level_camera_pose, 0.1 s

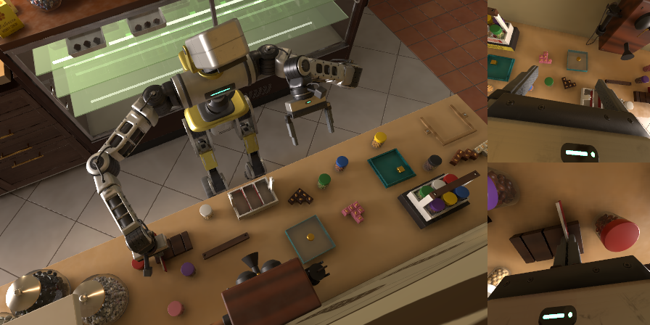R -383 1126 223, -1 100 0, -92 0 -40, 2. L 161 818 514, 25 70 -67, -94 0 -34, 110. Base. Camera 1165, -6 89 46, 100 7 0
R404781306499600500408500460002 L540704378525570433406500466110 B500500500

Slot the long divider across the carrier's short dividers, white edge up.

R404780306499600500408500460000
